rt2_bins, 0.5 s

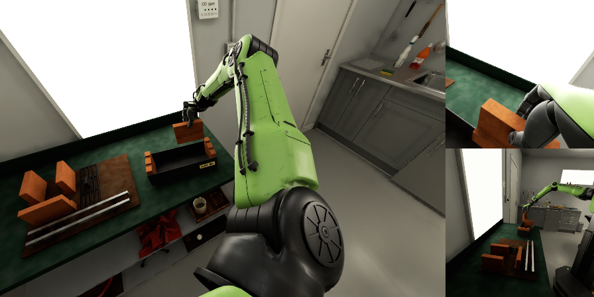R 563 -568 241, 16 19 -97, 85 -52 4, 19, tips 16 30 124, 21 65 126, 4 63 125, -13 61 122. Base. Head -60 45. Camera 91 -72 736, 35 -62 -70, -87 -49 0

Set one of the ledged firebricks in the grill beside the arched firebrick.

0 129 128 98 128 128 128 245 128 128 128 128 128 128 128 128 128 128 128 128 128 128 128 128 128
